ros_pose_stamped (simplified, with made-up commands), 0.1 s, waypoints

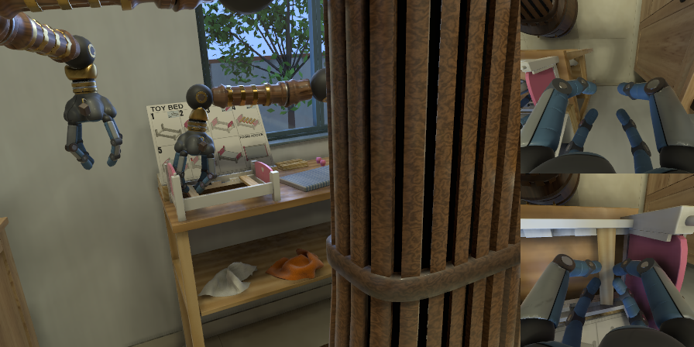R 524 319 826, -3 23 -97, 72 68 13, 33, tips 0 -28 176, 24 4 175, 4 24 175, -26 -5 176. L 490 563 963, 0 0 -100, -69 73 0, 61, tips 0 40 178, 40 0 179, 0 -41 179, -40 0 178. Base. Camera -561 496 1144, 90 -34 -26, -38 -92 -8
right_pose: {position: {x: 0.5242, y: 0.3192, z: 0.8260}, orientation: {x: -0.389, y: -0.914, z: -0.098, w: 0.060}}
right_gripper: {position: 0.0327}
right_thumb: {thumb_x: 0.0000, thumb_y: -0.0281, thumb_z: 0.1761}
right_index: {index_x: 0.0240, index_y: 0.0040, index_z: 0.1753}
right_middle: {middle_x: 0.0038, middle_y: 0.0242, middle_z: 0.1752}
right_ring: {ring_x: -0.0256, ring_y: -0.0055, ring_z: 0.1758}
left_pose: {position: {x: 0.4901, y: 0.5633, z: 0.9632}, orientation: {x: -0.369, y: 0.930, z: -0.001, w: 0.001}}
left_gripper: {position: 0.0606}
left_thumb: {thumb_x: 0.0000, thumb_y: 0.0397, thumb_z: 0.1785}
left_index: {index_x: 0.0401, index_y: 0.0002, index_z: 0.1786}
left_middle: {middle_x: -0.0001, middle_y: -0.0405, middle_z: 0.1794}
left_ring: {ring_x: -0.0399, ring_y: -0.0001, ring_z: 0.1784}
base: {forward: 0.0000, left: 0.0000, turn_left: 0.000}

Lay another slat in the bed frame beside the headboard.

right_pose: {position: {x: 0.5240, y: 0.3192, z: 0.8262}, orientation: {x: -0.389, y: -0.914, z: -0.101, w: 0.056}}
right_gripper: {position: 0.0519}
right_thumb: {thumb_x: 0.0000, thumb_y: -0.0371, thumb_z: 0.1787}
right_index: {index_x: 0.0370, index_y: 0.0000, index_z: 0.1788}
right_middle: {middle_x: -0.0002, middle_y: 0.0368, middle_z: 0.1787}
right_ring: {ring_x: -0.0372, ring_y: -0.0014, ring_z: 0.1783}
left_pose: {position: {x: 0.4896, y: 0.5630, z: 0.9632}, orientation: {x: -0.369, y: 0.930, z: 0.000, w: 0.001}}
left_gripper: {position: 0.0612}
left_index: {index_x: 0.0409, index_y: 0.0010, index_z: 0.1792}
left_middle: {middle_x: -0.0001, middle_y: -0.0398, middle_z: 0.1788}
left_ring: {ring_x: -0.0400, ring_y: 0.0000, ring_z: 0.1783}
base: {forward: -0.0004, left: -0.0001, turn_left: 0.000}
